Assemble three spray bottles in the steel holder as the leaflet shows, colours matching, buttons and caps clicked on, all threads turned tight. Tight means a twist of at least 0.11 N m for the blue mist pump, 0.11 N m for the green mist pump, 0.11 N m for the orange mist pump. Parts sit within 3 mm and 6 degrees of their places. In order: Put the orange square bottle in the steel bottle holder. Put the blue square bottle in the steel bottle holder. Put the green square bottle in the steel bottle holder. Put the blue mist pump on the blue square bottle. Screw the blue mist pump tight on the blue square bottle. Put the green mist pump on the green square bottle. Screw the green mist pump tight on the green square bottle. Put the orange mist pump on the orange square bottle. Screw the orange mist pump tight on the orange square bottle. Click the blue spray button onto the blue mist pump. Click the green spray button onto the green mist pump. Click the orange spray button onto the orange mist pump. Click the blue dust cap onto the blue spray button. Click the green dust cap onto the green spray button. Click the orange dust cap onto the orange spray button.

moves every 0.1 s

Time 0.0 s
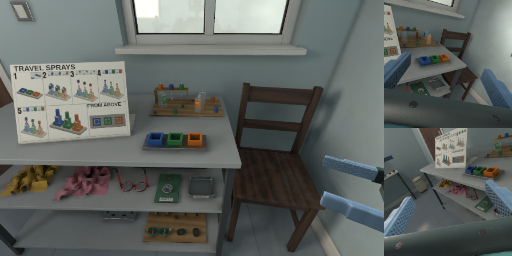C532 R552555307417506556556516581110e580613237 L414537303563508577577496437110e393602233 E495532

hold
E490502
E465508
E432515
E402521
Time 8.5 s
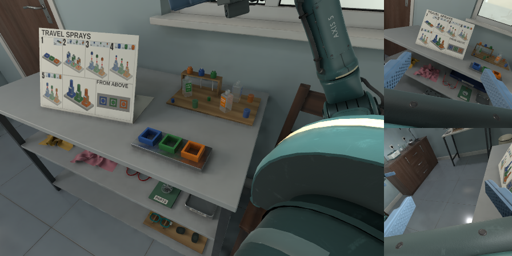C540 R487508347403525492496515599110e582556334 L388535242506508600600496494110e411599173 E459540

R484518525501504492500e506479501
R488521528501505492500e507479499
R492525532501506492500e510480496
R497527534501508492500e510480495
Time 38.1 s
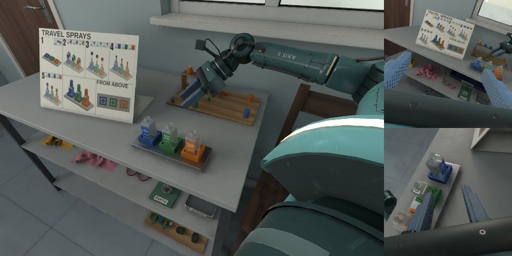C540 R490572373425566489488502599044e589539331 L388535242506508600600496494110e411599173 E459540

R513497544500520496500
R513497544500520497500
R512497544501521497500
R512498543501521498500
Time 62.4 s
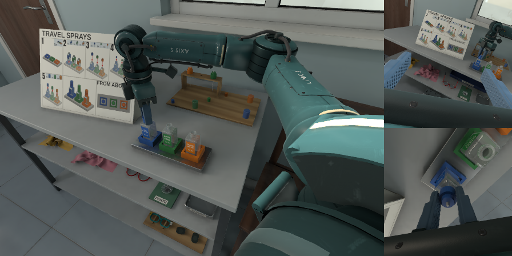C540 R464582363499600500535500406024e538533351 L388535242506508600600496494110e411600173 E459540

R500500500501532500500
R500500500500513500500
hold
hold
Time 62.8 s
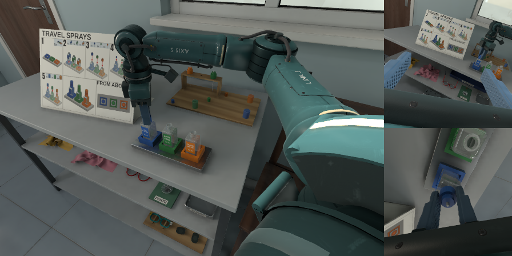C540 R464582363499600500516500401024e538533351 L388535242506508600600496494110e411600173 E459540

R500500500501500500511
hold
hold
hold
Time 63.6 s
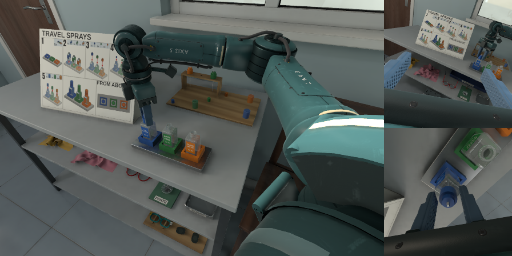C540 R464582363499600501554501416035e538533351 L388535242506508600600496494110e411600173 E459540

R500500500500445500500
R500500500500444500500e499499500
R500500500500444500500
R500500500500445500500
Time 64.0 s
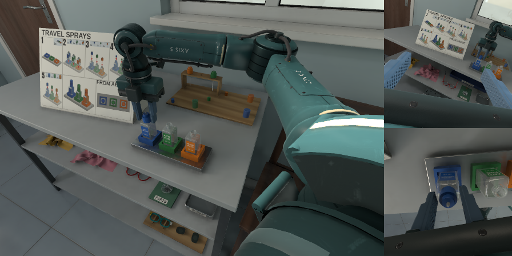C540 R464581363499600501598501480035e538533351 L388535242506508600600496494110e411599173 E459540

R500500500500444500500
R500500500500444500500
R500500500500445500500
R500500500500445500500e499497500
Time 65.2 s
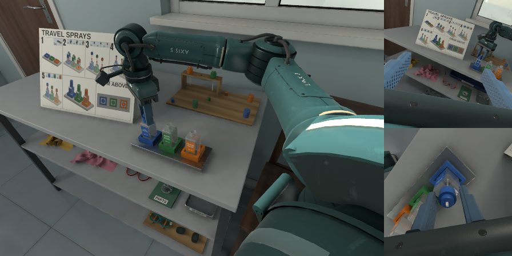C540 R464581363499600500440500580035e538534351 L388535242506508600600496494110e411599173 E459540

R500500500500445500500
R500500500500445500500e499498500
R500500500500448500500
R500500500500467500500
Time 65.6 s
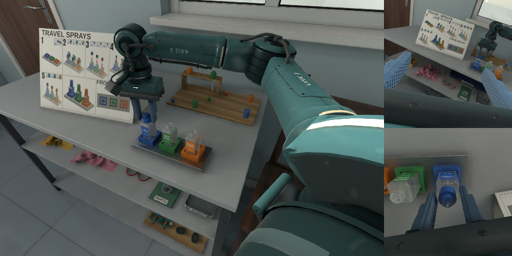C540 R464581363499600500402499518035e538534351 L388535242506508600600496494110e411599173 E459540

R500500500500487500500
hold
hold
R500500500500500500465
hold
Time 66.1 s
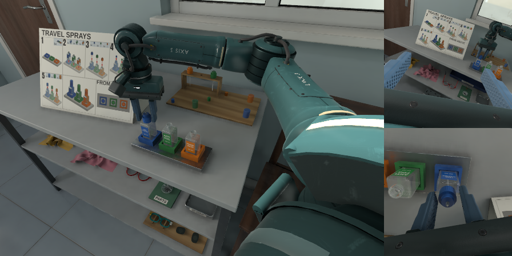C540 R464581363499600500401499513030e538534351 L388535242506508600600496494110e411599173 E459540

hold
hold
R500500500500504500500
R500500500500523500500
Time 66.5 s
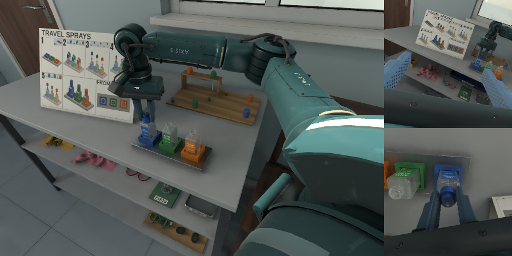C540 R464581363499600500402499518025e538534351 L388535242506508600600496494110e411599173 E459540

R500500500500543500500
R500500500500553500500
R500500500500555500500
R500500500500555500500e500497500
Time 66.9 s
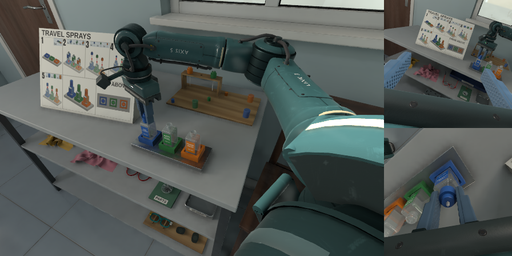C540 R464581363499600500433500575025e538535351 L388535242506508600600496494110e411599173 E459540

R500500500500555500500
R500500500501556500500
R500501500501556501500
R500500500500556501500
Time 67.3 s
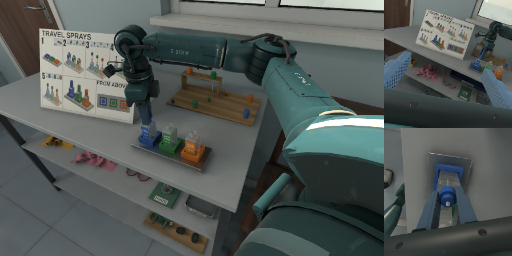C540 R464582363499600500517500599025e538534351 L388535242506508600600496494110e411600173 E459540

R499500500500556501500e499498500
R499500501500555500500
R499500501501556500500
R500500500500556500500
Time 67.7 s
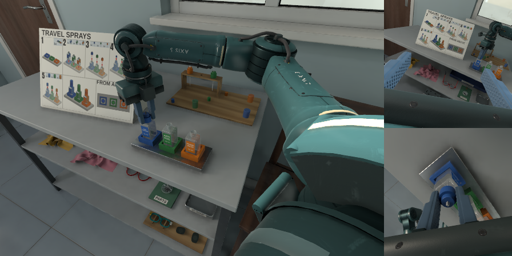C540 R464581363499600500577500564025e538533351 L388535242506508600600496494110e411599173 E459540

R500501500500555500500
R500501500500555500500e500497500
R500500501501556500500
R500500501501556500500
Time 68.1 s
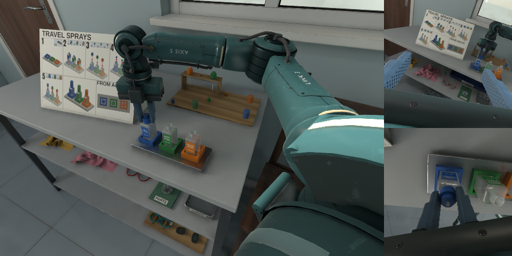C540 R464582363500600500598501480025e538533351 L387535242506508600600496494110e411600173 E459540

R500501500501554500500
R500500500500548500500
R500500500500541500500
R500500501500533500500
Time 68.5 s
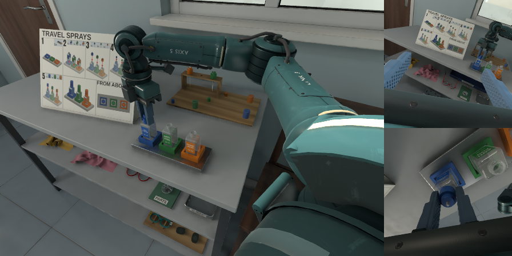C540 R464582363500600500565500424025e538534351 L388535242506508600600496494110e411600173 E459540

R500500501501527500500
R500500501501521500500e500497500
R500500500500516500500 Le498501499
R500500500500510501500e500499500
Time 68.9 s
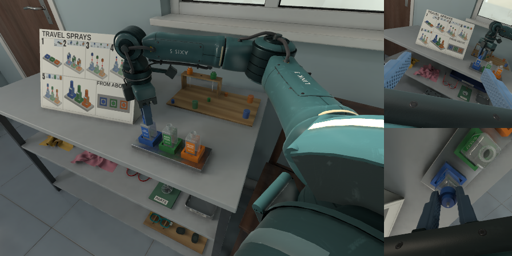C540 R464582363500600500543500410025e538533351 L388535242506508600600496494110e411599173 E459540

hold
hold
hold
R499500500500501500520
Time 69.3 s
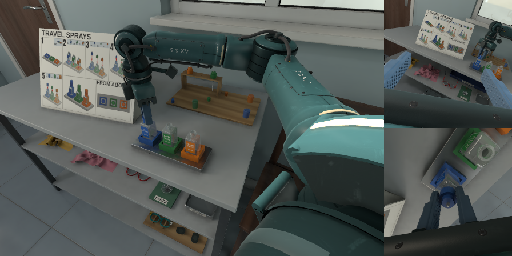C540 R464582363500600500542500409024e538533351 L387535242506508600600496494110e411599173 E459540

hold
R500500500
hold
R501498500
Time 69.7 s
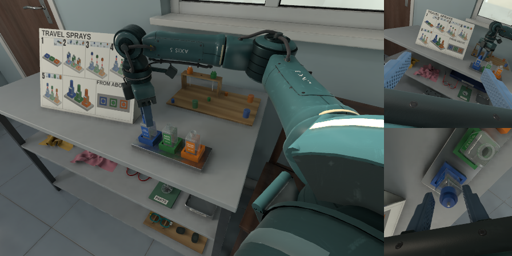C540 R464582363500600500541500409044e538533351 L388535242506508600600496494110e411599173 E459540

R502489502
R506479507501499500500
R515477519504495501500
R524482530507489502500
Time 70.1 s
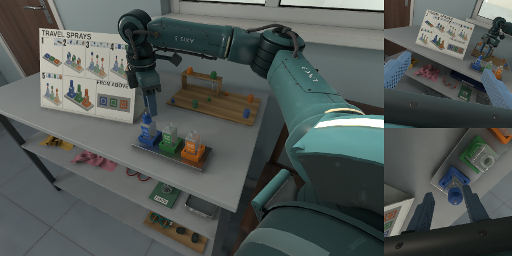C540 R468574368498600504545504411044e540530351 L388535242506508600600496494110e411599173 E459540

R529488536511482502500
R529493537514478501500
R528495537516477500500
R529497537517477499500
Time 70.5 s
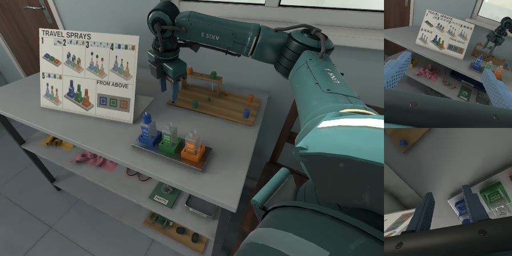C540 R479571382494598520567519428044e553530349 L388535242506508600600496494110e411599173 E459540

R529498537517477498500
R529498537517477496500e529501491
R528498537517478495500
R528497537517479494500
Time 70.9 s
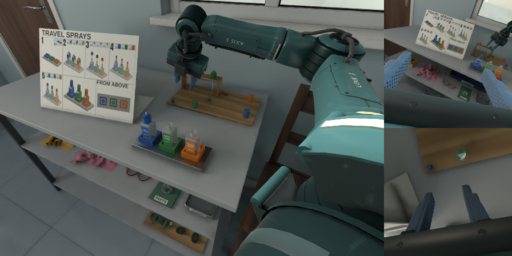C540 R493570399487589543589530464044e565531345 L388535242506508600600496494110e411599173 E459540

R529498537518479493500
R529498537518479492500
R528498536519480491500
R528498536519482490500
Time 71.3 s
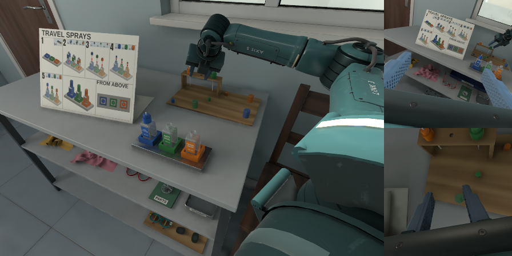C540 R504569415482577561597523499044e575534341 L388535242506508600600496494110e411599173 E459540

R529498537519482489500
R528498536519483489500
R527500534516487490500
R525502532512491492500
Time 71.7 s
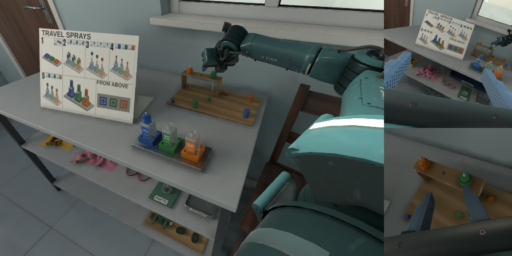C540 R515569428479565573597507522044e581536337 L387535242506508600600496494110e411599173 E459540

R519504527507495496500
R513506520
R507504510
hold
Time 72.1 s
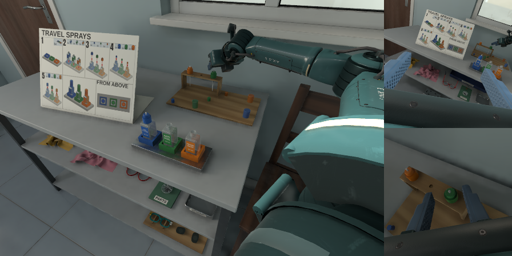C540 R521571437478561576596501527044e581537337 L388535242506508600600496494110e411599173 E459540

R500500500
hold
R499502501
R499509505
R498517509
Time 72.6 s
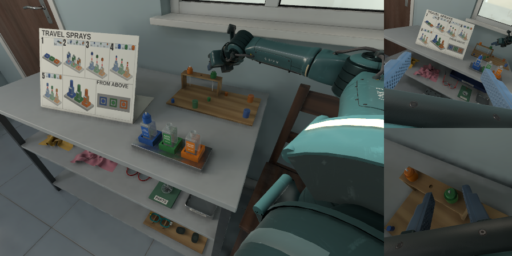C540 R521571437478561576596502527044e581537338 L388535242506508600600496494110e411599173 E459540

R497520510
R497516509500500499500e491499506
R498512506 Le500500500
R498509504
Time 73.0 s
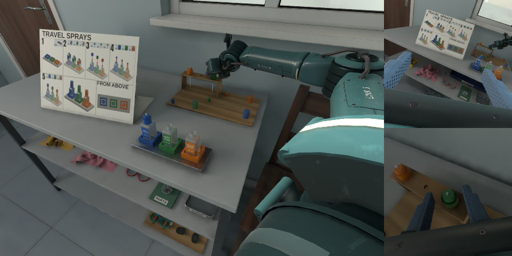C540 R520579441478561576596501527044e577538340 L388535242506508600600496494110e412600173 E459540

R500507502
hold
R500500500
hold
R500500500500500500460
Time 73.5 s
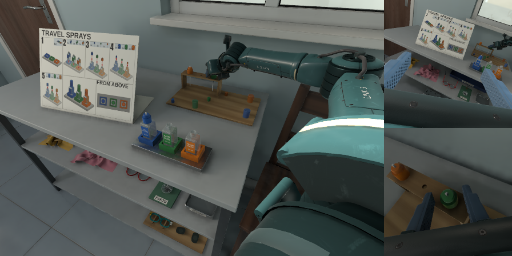C540 R520580442478561576596501527044e576539340 L388535242506508600600496494110e411599173 E459540

R500500500500500500460
R500500500500500500460
R500500500500500500464
hold
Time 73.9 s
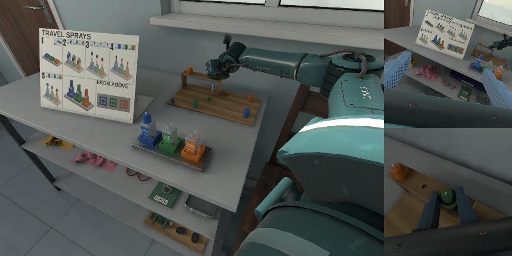C540 R520580442478561576596501527025e576539340 L388535242506508600600496494110e411599173 E459540

hold
R500498500
R500487500
R500473500
R500458500e500489499
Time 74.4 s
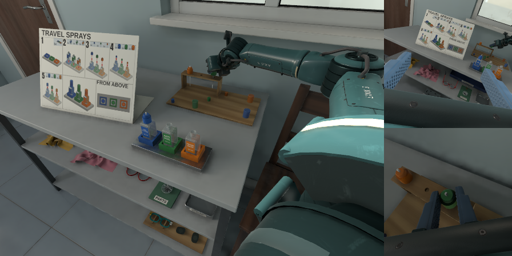C540 R520575442478561576596501527024e577538340 L388535242506508600600496494110e411599173 E459540

R499450497500499500500e501488499
R492455479500494500500e511490492
R485467459500488500500
R481480445500484500500
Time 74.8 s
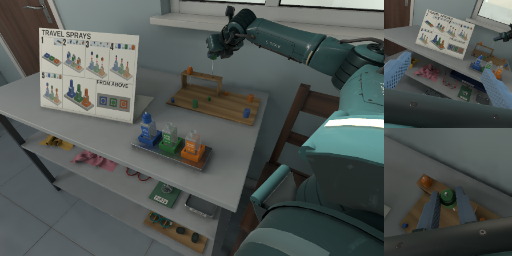C540 R517557433472561574594501535024e581534337 L388535242506508600600496494110e411599173 E459540

R479490440499482500500
R477496437499481500500
R477498437499481500500
R477500436499481500500
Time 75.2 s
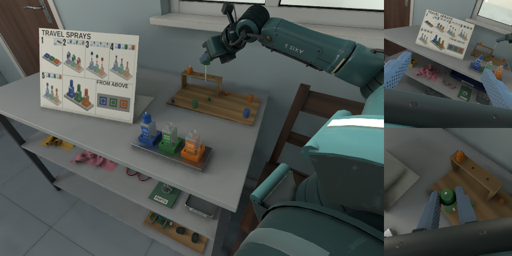C540 R508554408454561565582501557024e591536329 L387535242506508600600496494110e411599173 E459540

R477501436500481501500
R478501436500481501500
R478501435499481500500
R478502435499481500500
